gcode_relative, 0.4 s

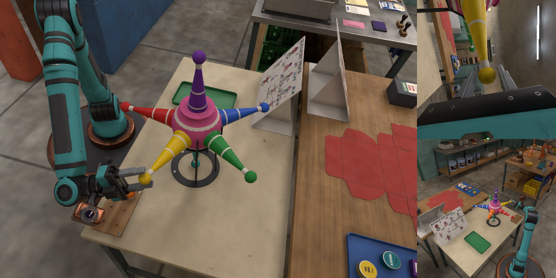R 178 -696 254, 92 -27 28, -21 27 94, 48. Base. Camera 179 -1126 928, 25 59 -77, 94 -33 6

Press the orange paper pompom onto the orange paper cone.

G91 G1 X-47.8 Y16.4 Z-22.5 A-3.1 B2.2 C-0.2 S48.1
